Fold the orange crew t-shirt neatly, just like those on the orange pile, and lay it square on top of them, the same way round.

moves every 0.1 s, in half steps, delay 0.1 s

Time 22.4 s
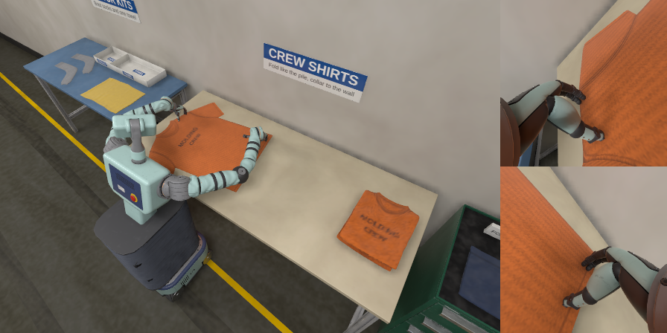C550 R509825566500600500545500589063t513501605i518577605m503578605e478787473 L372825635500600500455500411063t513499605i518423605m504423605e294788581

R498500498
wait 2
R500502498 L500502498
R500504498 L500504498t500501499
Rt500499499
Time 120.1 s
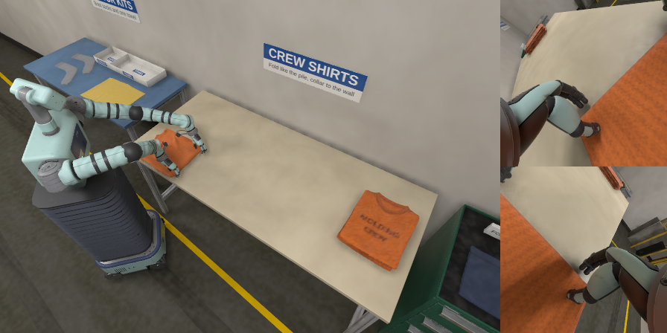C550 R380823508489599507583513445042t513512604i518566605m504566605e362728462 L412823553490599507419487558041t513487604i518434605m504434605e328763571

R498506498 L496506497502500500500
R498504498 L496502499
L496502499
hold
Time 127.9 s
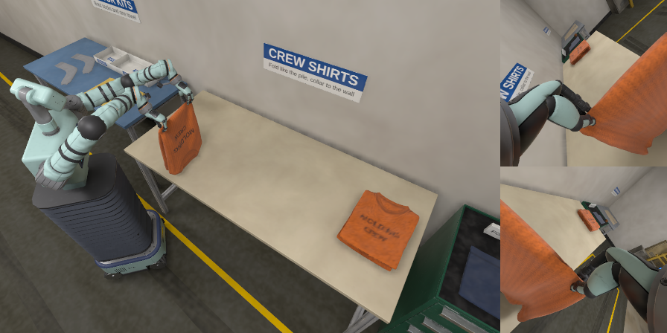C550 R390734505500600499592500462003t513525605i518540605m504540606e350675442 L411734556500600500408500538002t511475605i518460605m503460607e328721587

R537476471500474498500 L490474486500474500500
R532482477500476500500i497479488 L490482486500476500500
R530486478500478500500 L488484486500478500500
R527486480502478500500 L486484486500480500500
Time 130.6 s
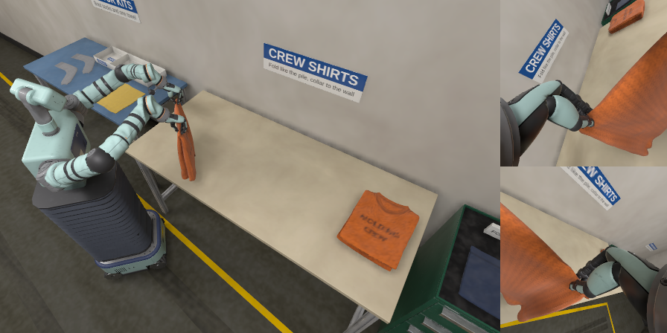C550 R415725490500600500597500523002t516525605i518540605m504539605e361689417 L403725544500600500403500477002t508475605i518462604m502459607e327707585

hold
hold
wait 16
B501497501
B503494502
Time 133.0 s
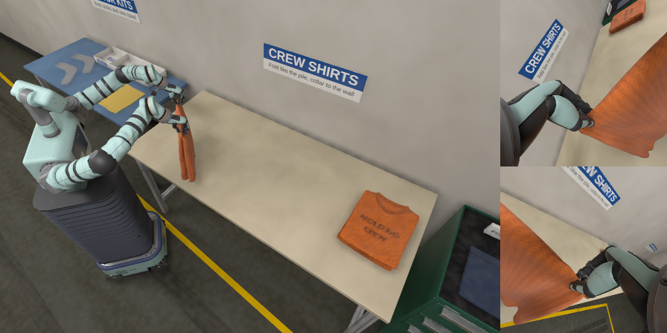C550 R418724488500600500597500524002t516525605i518540605m504539605e364689414 L405725542500600500403500476002t508475605i518462604m502459607e328707582

B509478507
B511475507
B513473508
B514470509
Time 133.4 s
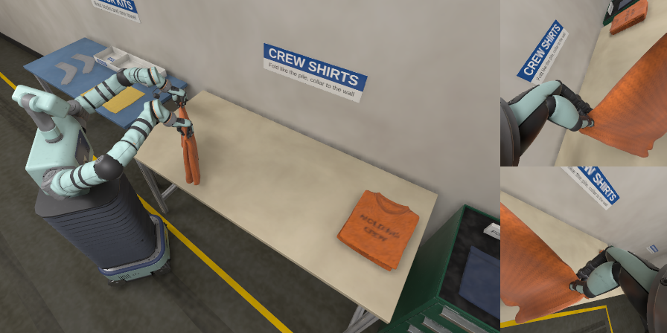C550 R425724483500600500597500526002t516525605i518540605m504539605e372689408 L410724536500600500403500474002t508475605i518462604m502459607e332707575

B515467510
B516464511
B517462511
B519459512
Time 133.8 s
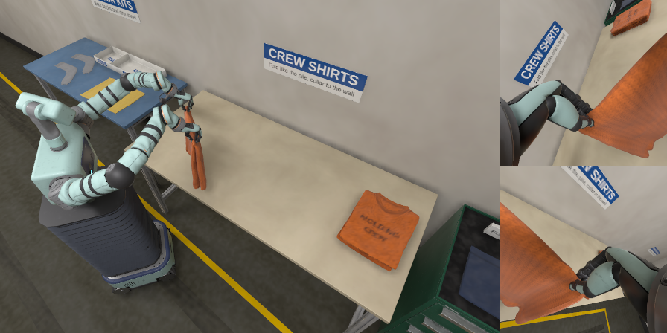C550 R435725475500600500596500529002t516525605i518540605m504539605e384689399 L419725528500600500404500471002t507475605i518462604m502459607e339707564

B520456513
B521454514
B522452514
B523450515
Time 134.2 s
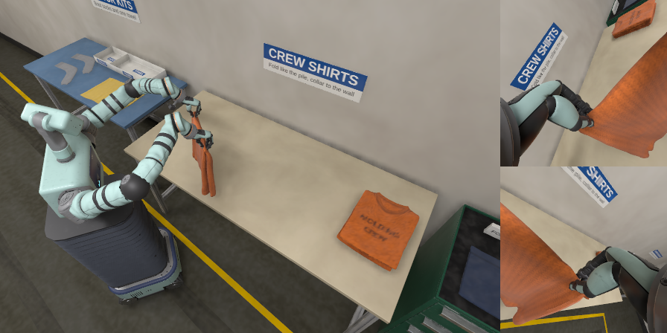C550 R449724464500600500594500533002t516525605i518540605m504539605e400689387 L430724516500600500406500467002t507475605i518462604m502458607e349707550

B524448516
B525446516
B525444517
B526442517
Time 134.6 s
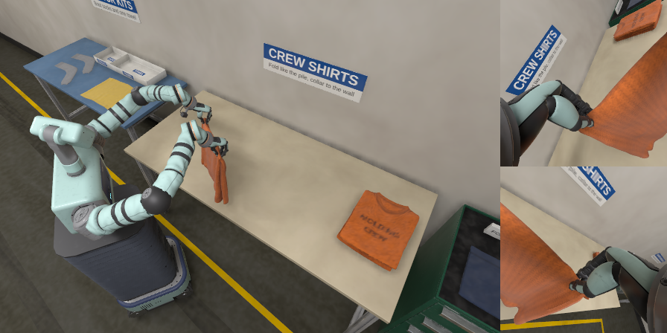C550 R466724453500600500593500538002t516525605i518540605m504538605e421689374 L445724504500600500407500463002t507475605i518462604m502458607e362707534

B528441518
B528440518
B528438519
B529436519
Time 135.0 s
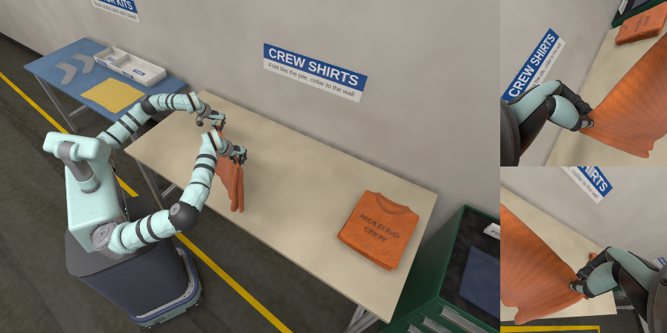C550 R486725441500600500590500543002t517525605i518540605m504538605e445689360 L462725491500600500410500457002t507475605i518462604m502458607e377707517

B530436519
L499496496 B531435520
B531434520
B530433520
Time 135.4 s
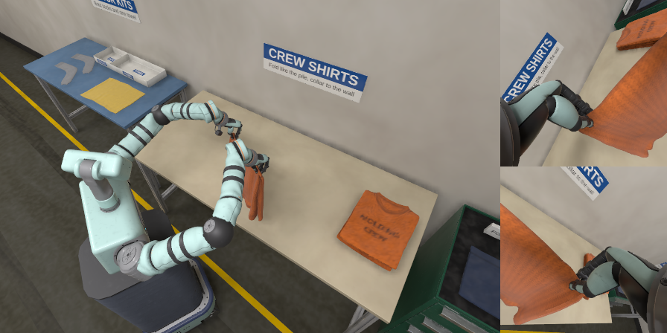C550 R508724429500600500587500548002t517525605i518540605m504538605e472689346 L481724478500600500412500452002t506475605i518463604m502458607e395707499

B530433520
B531433520
B532433520
B531433520
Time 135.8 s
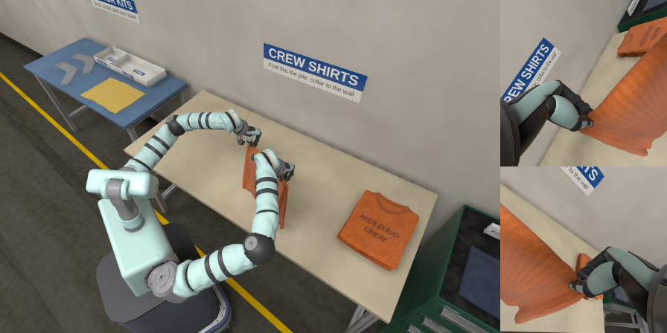C550 R531724419500600500584500554002t517525605i518540605m504538605e501689333 L501724465500600500416500446002t506475605i518463604m502458607e414707481

B531433520
B531433520
B531433520
B531434520
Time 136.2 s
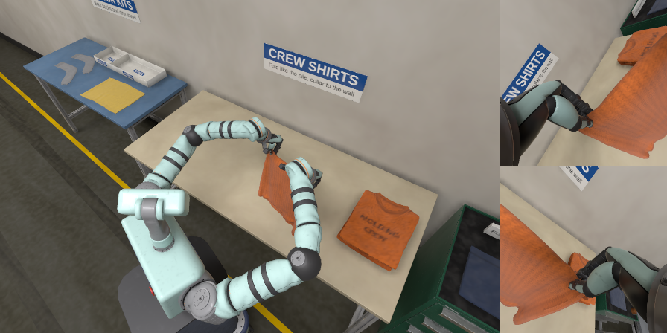C550 R556725410500600500581500559001t517525605i518540605m504538605e530689322 L523725454500600500419500441001t506475605i518463604m502458607e435707464

B530435520
B530436519
B529437519
B529437519
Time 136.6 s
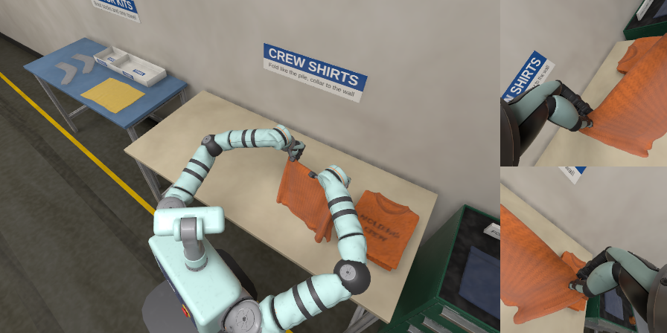C550 R580724403500600500577500564001t517525605i518540605m504538605e560689314 L545724445500600500423500436001t505475605i518463604m502458607e456707450

B528439518
B527441518
B527442518
B526444517
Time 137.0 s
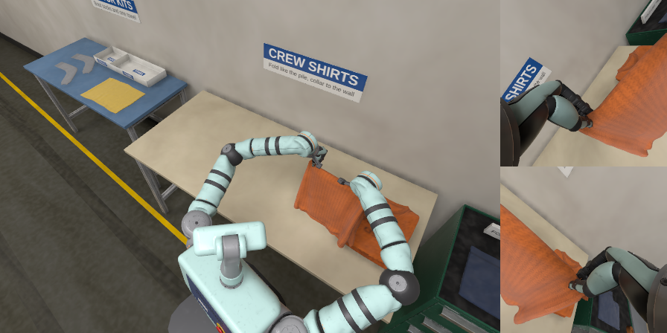C550 R603725397500600500573500568001t518525605i518540605m504538605e588689307 L565724438500600500427500432001t505474605i518463604m502458607e476707437

B525445516
B524447516
B523450515
B522452514
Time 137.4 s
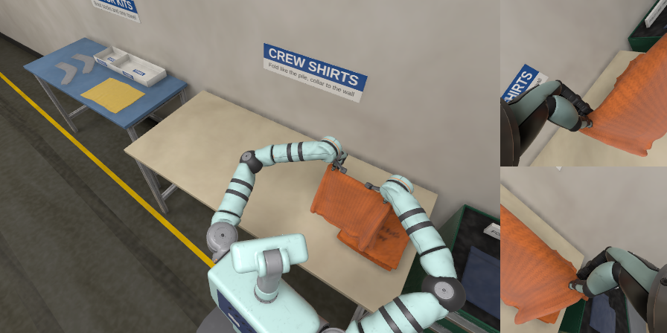C550 R623725394500600500570500572001t518525605i518540605m504538605e614689303 L583725432500600500430500428001t505474605i518463604m502458607e495707427

B521454514
B520456513
B519458512
B518461512
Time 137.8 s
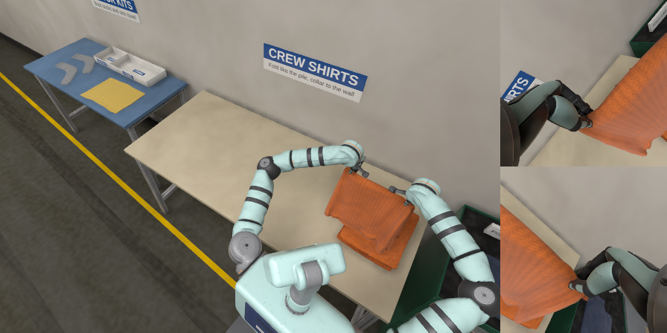C550 R640725391500600500567500575001t518525605i518540605m504537605e635689300 L599724428500600500433500426001t505474604i518464603m502458607e511707419

B516464511
B515467510
L494496499500500500500 B514470509
B513473508
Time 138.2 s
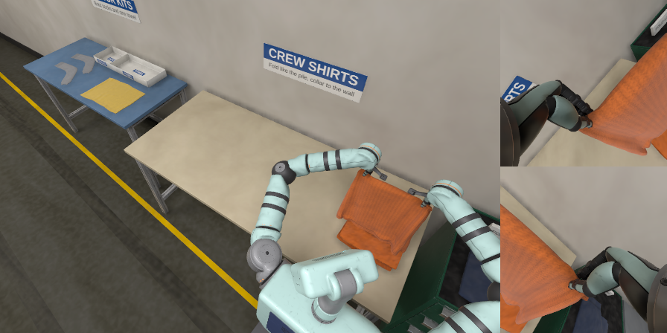C550 R654725390500600500564500577001t518525605i518540605m504537605e653689299 L612724425500600500436500423001t505474604i518464603m502458607e525707413

B511475508
B510478507
B508481505
L494496499 B507484504
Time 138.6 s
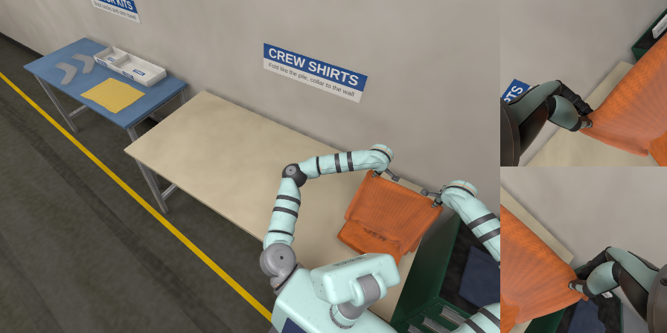C550 R663725390500600500562500578001t518525605i518540605m504537605e664689298 L620724424500600500438500422001t504474604i517464603m503458607e534707409

B506488504
B504491503
B502494502
B501497501
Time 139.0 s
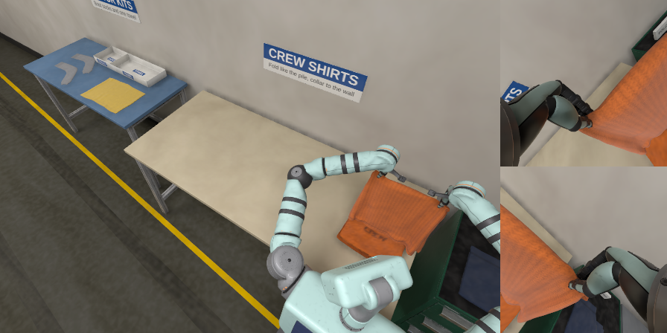C550 R668725389500600500561500579001t518525605i518540605m504537605e671689298 L624725423500600500438500421001t504474604i517464603m503458607e539707407

hold
hold
hold
hold
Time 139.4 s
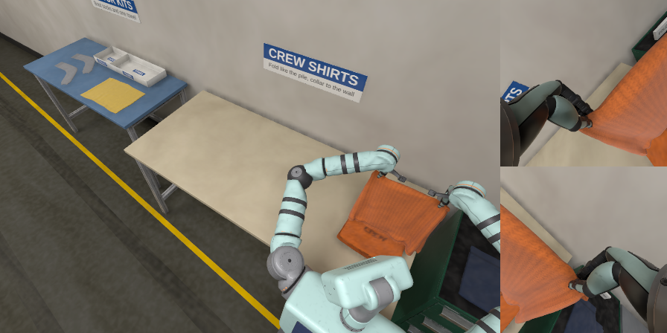C550 R667724389500600500561500579001t518525605i518540605m504537605e671689298 L624724423500600500438500421001t504474604i517464603m503458607e539707407

hold
hold
hold
hold
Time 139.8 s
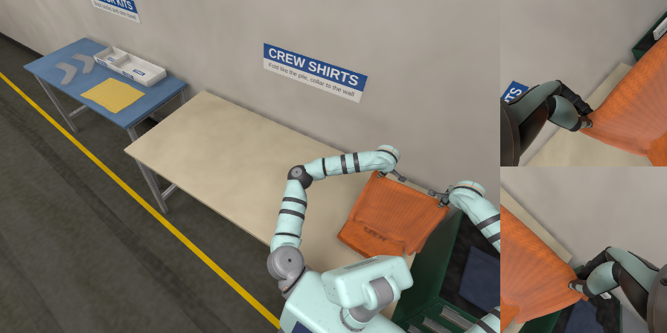C550 R668725389500600500561500579001t518525605i518540605m504537605e671689298 L624725423500600500438500421001t504474604i517464603m503458607e539707407

hold
hold
hold
hold
hold
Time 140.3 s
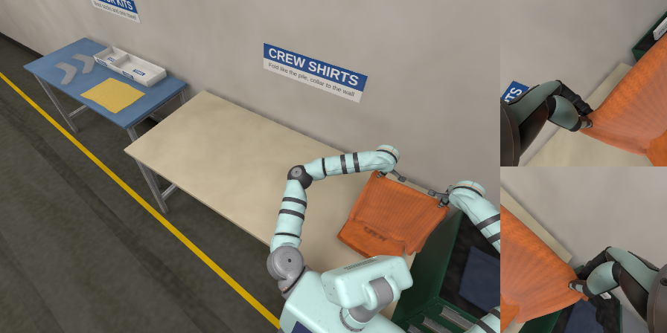C550 R667724389500600500561500579001t518525605i518540605m504537605e671689298 L624724423500600500438500421001t504474604i517464603m503458607e539707407

hold
hold
B505502505
B513504513
B515505517
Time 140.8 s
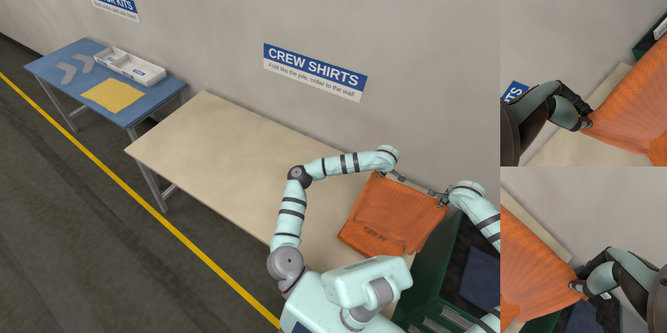C550 R667724390500600500561499579001t518525605i518540605m504537605e671689300 L623724424500600500439500421001t504474604i517464603m503458607e539707408

L500504510 B510503511
hold
hold
hold
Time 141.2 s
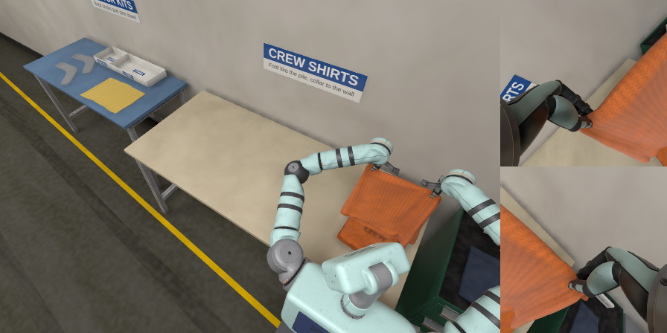C550 R666726401500600499558501581001t518525605i518540605m504537605e673689308 L621726433500600499442499419001t504474604i517464603m503458607e536707412

hold
hold
hold
hold
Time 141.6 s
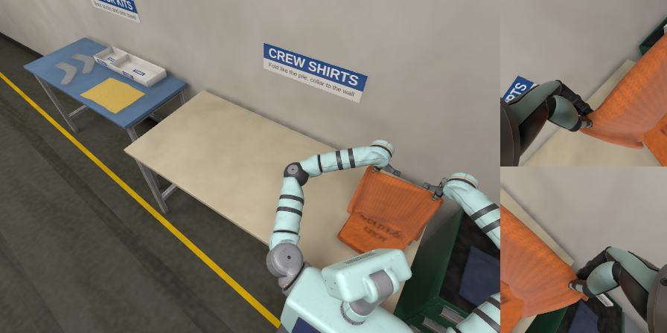C550 R665724397500600500558499581001t518525605i518540605m504537605e673689307 L620724430500600500441500419001t504474604i517464603m503458607e537707411

hold
hold
R497494491 L497494491
hold
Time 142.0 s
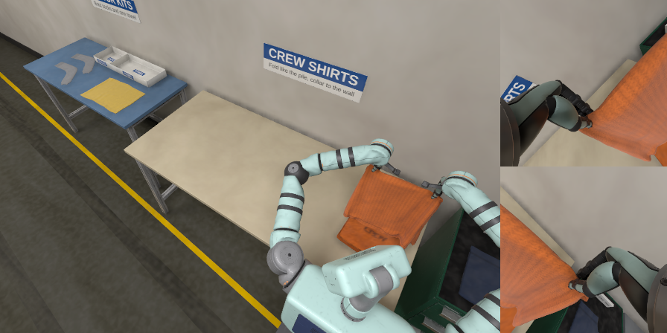C550 R665725399500600500558500581001t518525605i518540605m504537605e673689307 L621725431500600500441500419001t504474604i517464603m503458607e536707411

hold
hold
hold
hold
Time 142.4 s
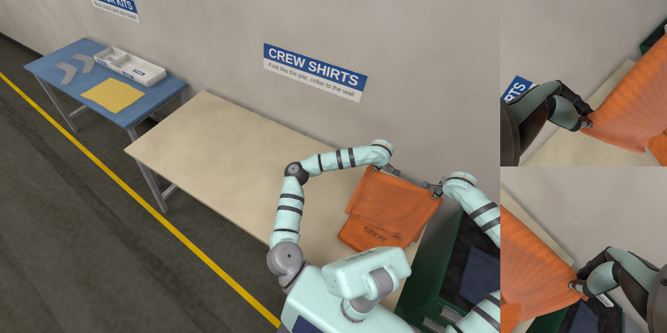C550 R665725398500600500558500581001t518525605i518540605m504537605e673689307 L621725431500600500441500419001t504474604i517464603m503458607e537707411

hold
hold
hold
hold
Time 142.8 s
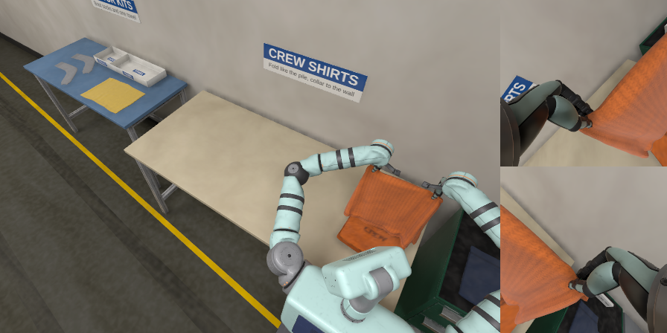C550 R665725398500600500558500581001t518525605i518540605m504537605e673689307 L621725431500600500441500419001t504474604i517464603m503458607e537707411

hold
hold
hold
hold
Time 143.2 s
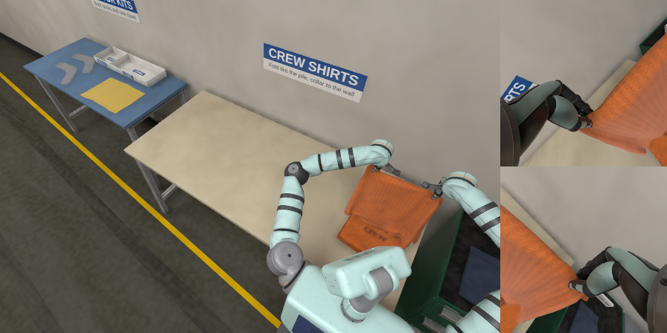C550 R665725399500600500558500581001t518525605i518540605m504537605e673689307 L621725431500600500441500419001t504474604i517464603m503458607e537707411

hold
hold
hold
hold
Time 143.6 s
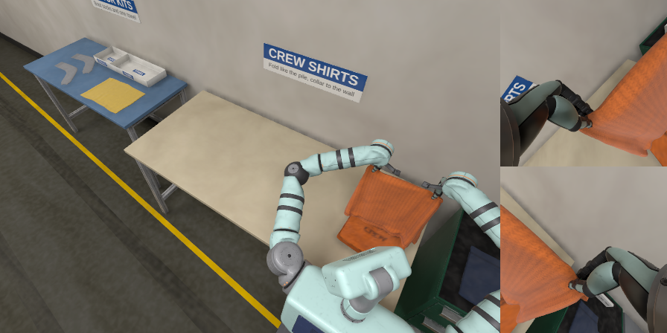C550 R665725398500600500558500581001t518525605i518540605m504537605e673689307 L621725431500600500441500419001t504474604i517464603m503458607e537707411

hold
hold
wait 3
R502496502502500498500 L502494502502500498500
R507494507505500497500 L505494507505500497500
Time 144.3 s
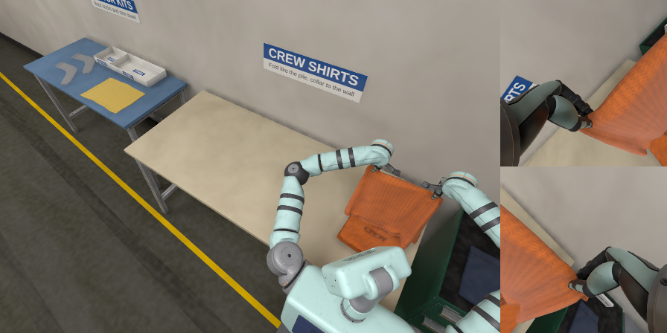C550 R665725399500600500558500581001t518525605i518540605m504537605e673689307 L621725431500600500441500419001t504474604i517464603m503458607e537707411

R511494510507502497500 L509494509507500495500
R511494510509502495500 L512492512509500495500
R512492512509500493500 L514492514509500493500
R516492515509500491500 L514492514509500491500
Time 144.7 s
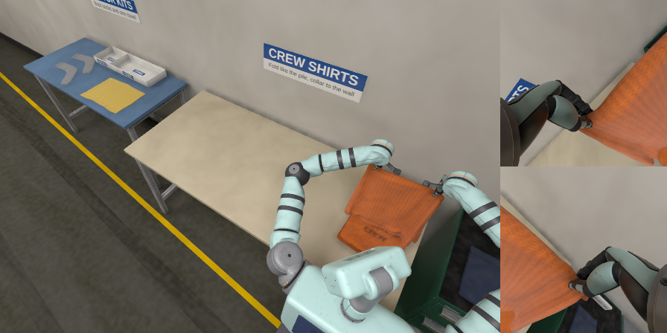C550 R668724401503600505559494581001t518525605i518540605m504537605e673690308 L623724434503600505442506419001t504474604i517464603m502458607e538708411

R518492517511500492500 L516492517511500492500
R517492521513500492500 L517492521513500492500
R519494521514500490500 L519494523514502490500
R521496523514500488500 L521494523516502488500
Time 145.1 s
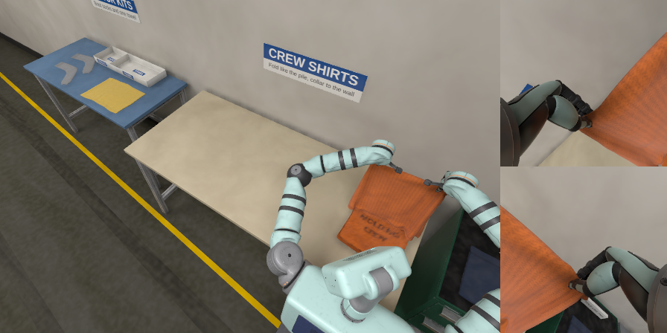C550 R672723406509599513558484580001t518525605i518540605m504537605e673691309 L627723438509599513442516420001t504474604i517464603m502458607e540710411

R522494526516500488500 L522494526516500488500
R524494526518500489500 L524494528516500488500
R524496526518500487500 L524496528518500487500
R524496528518500487500 L524498528518500487500
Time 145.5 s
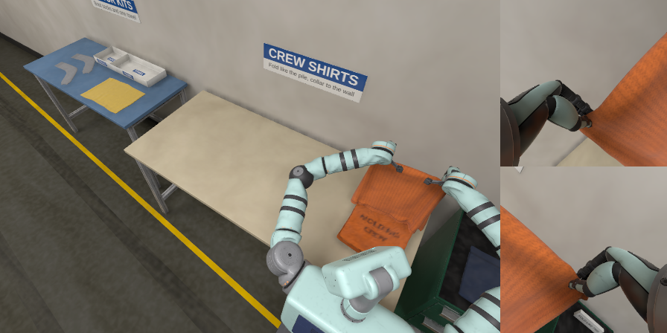C550 R678722413517596524556470577001t518526605i518540605m504537605e673694311 L633722445517596524443529423001t504474604i517464603m502457608e542713411

R524496530518500487500 L524496530518500487500
R523498532518500487500 L525496532520500487500
R525498532520500487500 L525498534521500485500
R527500534521500485500 L525500536521500485500
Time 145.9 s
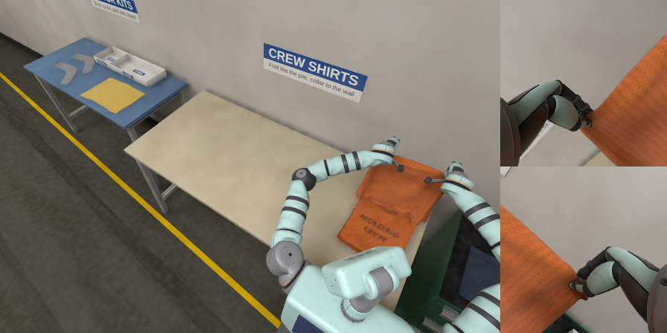C550 R684722420527589536553455572000t518526605i518540605m504537605e673698314 L640722453526589537447545428000t504473604i517464603m502457608e545716411

R528502539523500483500e490524527 L527502536521500483500
R530504541525500484500 L530506541523500481500
R530506543525500482500 L532510543525500482500
R532512543525500482500 L532512545525500482500
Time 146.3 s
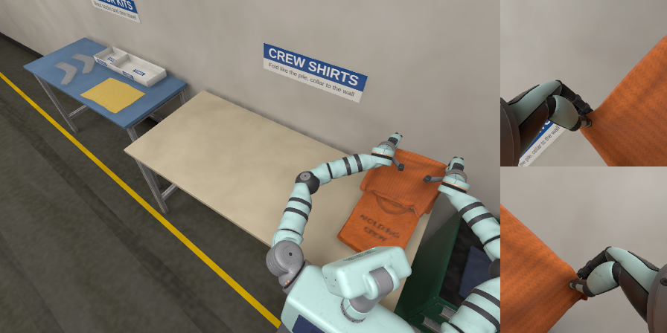C550 R691723430537579550547438563000t518526605i518541605m504537605e672704318 L647723463537579550454562436000t504473604i518464603m502457608e549721410

R530516541525500484500 L528514541525500482500
R527516536522500485500 L525518536523500483500
R520518527518500487500 L520518527518502487500
R513518518514500490500 L513518518513502492500
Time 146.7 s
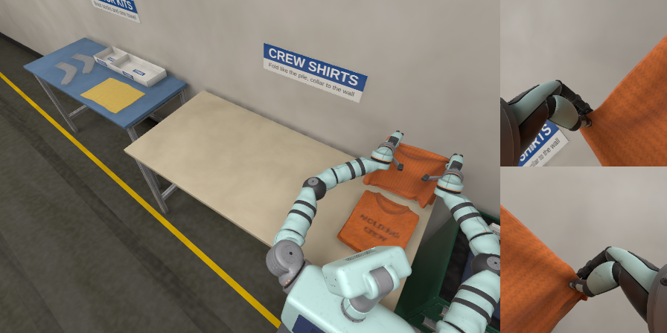C550 R698726440545564562538423552000t518526605i518541605m504537605e668714326 L654726473546564562463577448000t504472604i518463603m502457608e556727407

R507516507509500493500 L507518509507500495500
R502518500 L502520502
R500522498 L498522498502500498500
R501526496502502500500 L496524497
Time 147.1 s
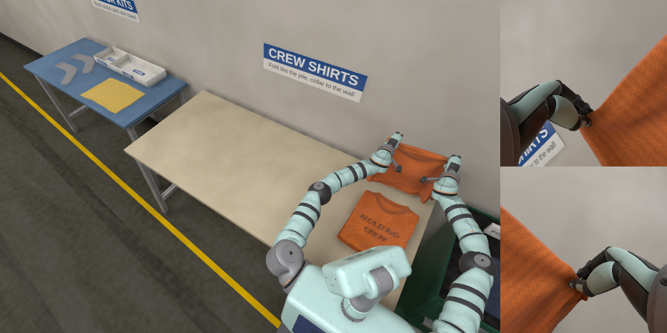C550 R701731444548558566534419547000t518526605i518541605m504537605e665720329 L657731477548558565465581453000t504472604i518463603m502457608e560731405

R498528498 L496528497
R496530497e488518510 L496530497
R497528495 L496528497
R499526496 L497528495
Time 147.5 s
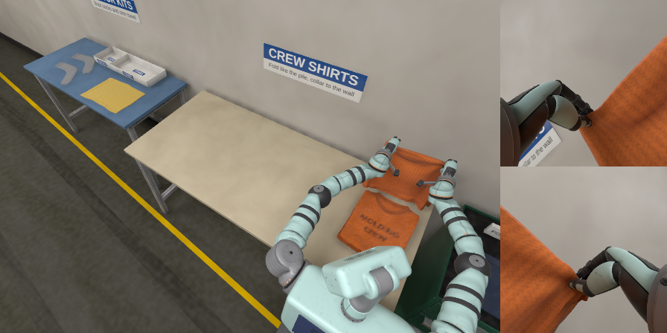C550 R701738444548558566534418546000t518526605i518541605m504537605e665724330 L657738477549558566466582454000t504472604i518463603m502457608e560735404

R499524496 L499524496e511508492
R499522494 L497522495e511506494
R499518494 L497518495
R497514495 L497512495
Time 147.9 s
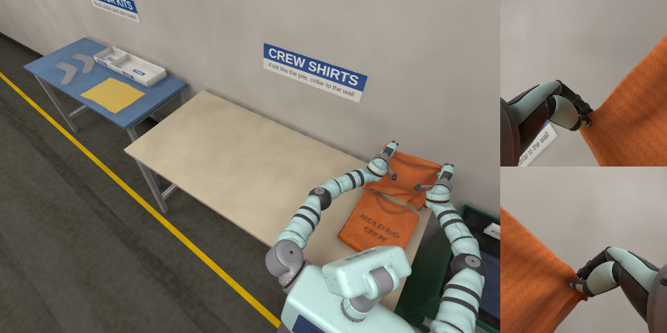C550 R701745444548558566534418546000t518526605i518541605m504537605e664728331 L657745477549558566466582454000t504472604i518463603m502457608e561738403

R497506495 L495506495
hold
hold
hold
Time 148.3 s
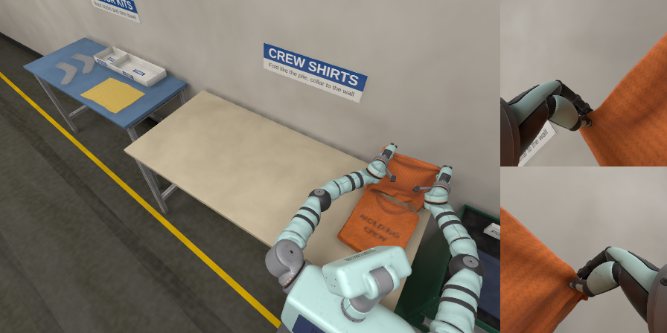C550 R701747444548558566534418546000t518526605i518541605m504537605e663730331 L657747477549558566466582454000t504472604i518463603m502457608e561739403

hold
hold
L497492495
R497494493 L495492495
